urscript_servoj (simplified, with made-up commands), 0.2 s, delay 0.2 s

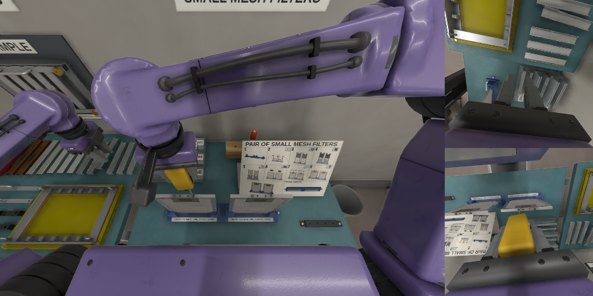R joints 143 4 82 104 -11 -92 110, 271 95 1133, 1 0 -100, -12 99 0, 46. L joints 127 91 63 117 -43 -124 -20, 402 415 1011, 0 0 -100, 100 0 0, 26. Torso joints 746. Base. Head 0 55. Camera 123 1 1451, 57 0 -82, 0 -100 0
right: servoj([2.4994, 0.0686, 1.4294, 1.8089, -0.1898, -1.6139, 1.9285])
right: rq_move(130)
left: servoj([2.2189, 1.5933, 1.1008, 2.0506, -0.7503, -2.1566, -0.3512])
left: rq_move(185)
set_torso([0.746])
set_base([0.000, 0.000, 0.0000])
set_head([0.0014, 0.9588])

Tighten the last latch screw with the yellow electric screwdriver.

right: servoj([2.5366, -0.1228, 1.4307, 1.5591, -0.0873, -1.6808, 2.0084])
right: rq_move(157)
left: servoj([2.2192, 1.5912, 1.1011, 2.0487, -0.7486, -2.1573, -0.3508])
set_base([0.000, 0.000, -0.0003])
set_head([-0.0001, 0.9585])
